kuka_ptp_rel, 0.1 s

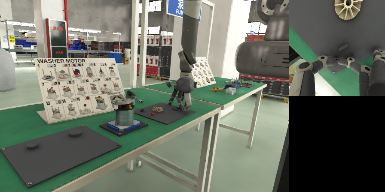R joints 34 54 -13 114 36 19 -32, 379 -329 10, 0 0 -100, 58 -81 0, 3, tips 0 -15 158, 30 112 167, 0 11 160, -30 112 167. Torso joints 880. Base. Camera 184 688 328, 37 -90 -24, -92 -39 5

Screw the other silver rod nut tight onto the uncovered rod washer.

PTP_REL {A1 -0.14, A2 -0.25, A3 -0.17, A4 0.11, A5 -0.14, A6 0.21, A7 0.04}
GRIP(0.0)
SET_ring({ring_x 0.0, ring_y -2.4, ring_z 1.7})
